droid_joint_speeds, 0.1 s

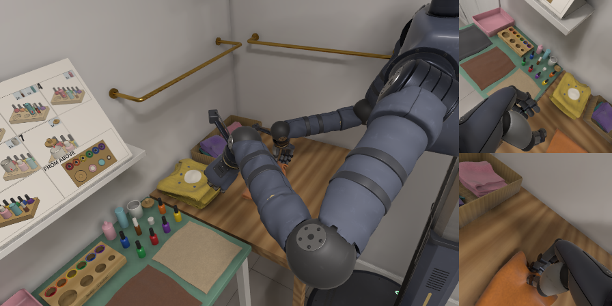R joints 19 11 -40 77 -7 -96 125, 494 -177 39, 13 15 -98, 4 -99 -15, 0, tips 15 35 125, 22 51 126, 4 50 126, -13 47 122, -28 49 109. L joints 27 68 -42 125 51 -60 124, 487 232 302, 24 -74 -63, -57 -63 53, 31, tips 15 -24 124, 21 -70 125, 4 -70 125, -12 -69 122, -28 -72 110. Torso joints 887. Base. Camera 90 825 858, 44 -69 -58, -87 -48 -8

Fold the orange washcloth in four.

[-0.04, 0.07, 0.06, 0.28, 0.10, -0.08, -0.12, 1.00, 0.000, 0.000, 0.000, 0.000, 0.000, 0.000, 0.000, 0.000, 0.000, 0.000, 0.000, 0.000, 0.000, 0.000, 0.000, -0.01, 0.01, 0.00, 0.01, 0.00, 0.00, 0.01, 0.68, 0.000, 0.000, 0.000, 0.000, 0.000, 0.000, 0.000, 0.000, 0.000, 0.000, 0.000, 0.000, 0.000, 0.000, 0.000, 0.000, 0.000, 0.000, 0.00]
